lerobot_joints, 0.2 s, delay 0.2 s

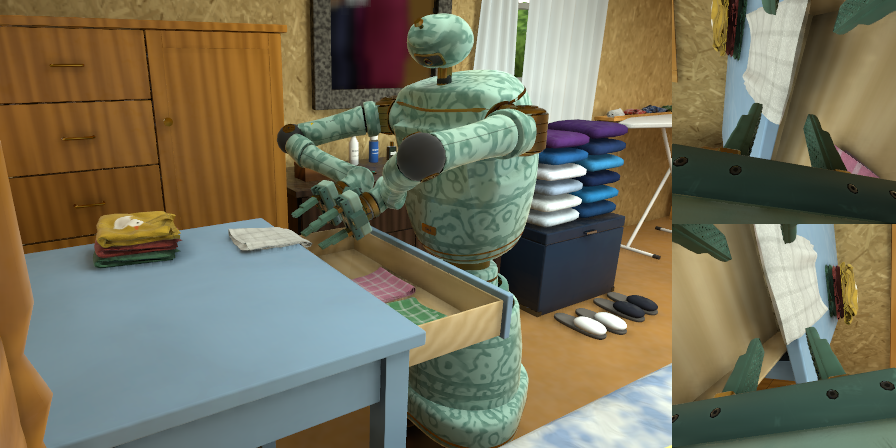R joints 94 31 -117 135 36 -119 63, 506 -92 830, 91 10 -40, 40 -2 91, 48. L joints 103 9 -122 124 53 -123 77, 510 8 826, 91 -12 -40, -40 1 -91, 48. Torso joints 193. Base. Camera 1048 1002 1204, -48 -82 -30, -86 51 -1
{"right_j1.pos": 94.2, "right_j2.pos": 30.9, "right_j3.pos": -116.7, "right_j4.pos": 134.8, "right_j5.pos": 35.9, "right_j6.pos": -118.7, "right_j7.pos": 63.4, "right_grip.pos": 44, "left_j1.pos": 103.4, "left_j2.pos": 9.2, "left_j3.pos": -122.2, "left_j4.pos": 124.1, "left_j5.pos": 52.5, "left_j6.pos": -122.7, "left_j7.pos": 77.3, "left_grip.pos": 44, "t1.pos": 192.6, "forward.pos": 0.0, "left.pos": 0.0, "turn_left.pos": 0.0}

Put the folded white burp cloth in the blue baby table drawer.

{"right_j1.pos": 91.3, "right_j2.pos": 30.0, "right_j3.pos": -118.9, "right_j4.pos": 132.6, "right_j5.pos": 29.9, "right_j6.pos": -120.9, "right_j7.pos": 65.3, "right_grip.pos": 46, "left_j1.pos": 100.7, "left_j2.pos": 8.0, "left_j3.pos": -124.8, "left_j4.pos": 122.0, "left_j5.pos": 49.3, "left_j6.pos": -126.4, "left_j7.pos": 80.3, "left_grip.pos": 46, "t1.pos": 192.5, "forward.pos": 0.0, "left.pos": 0.0, "turn_left.pos": 0.0}
